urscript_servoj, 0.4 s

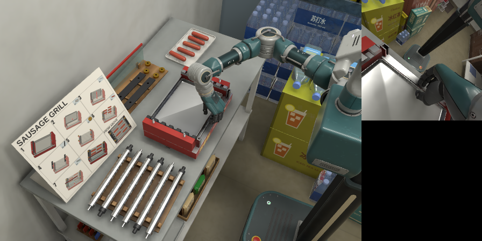R joints 82 29 -86 90 -77 100 62, 489 -54 84, 26 2 -97, -97 0 -26, 16, tips 15 32 124, 21 63 125, 4 64 126, -12 62 121, -28 65 109. Torso joints 622. Base. Camera 230 809 1196, 25 -56 -79, -91 -42 1
servoj([1.4376, 0.5063, -1.5033, 1.5777, -1.3426, 1.7385, 1.0879])
rq_move(211)
set_thumb([0.015, 0.032, 0.124])
set_index([0.021, 0.063, 0.125])
set_middle([0.004, 0.064, 0.126])
set_ring([-0.012, 0.062, 0.121])
set_little([-0.028, 0.065, 0.109])
set_torso([0.622])
set_base([0.000, 0.000, 0.0000])

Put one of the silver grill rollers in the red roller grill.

servoj([1.5766, 0.5062, -1.5003, 1.5775, -1.2081, 1.7966, 1.1153])
rq_move(212)
set_middle([0.004, 0.062, 0.125])
set_ring([-0.012, 0.062, 0.122])
